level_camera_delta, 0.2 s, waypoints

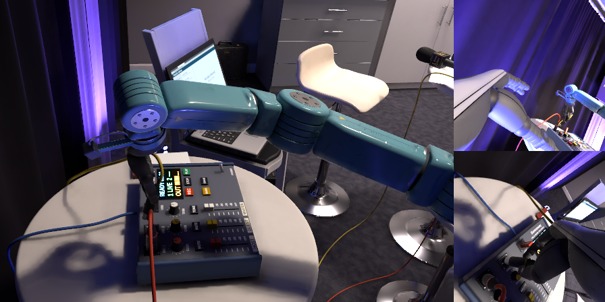R -101 485 599, 25 95 -17, -32 25 92, 7, tips 12 29 124, 16 58 126, 7 45 62. L 243 405 145, -35 13 93, 87 40 27, 96, tips 15 12 123, 21 -106 124, 4 -106 125. Camera 1533, 4 54 84, 100 -8 0

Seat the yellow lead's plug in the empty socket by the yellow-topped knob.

R505514502508505490493t504513497i503485495m500500500 L500500500500500500500
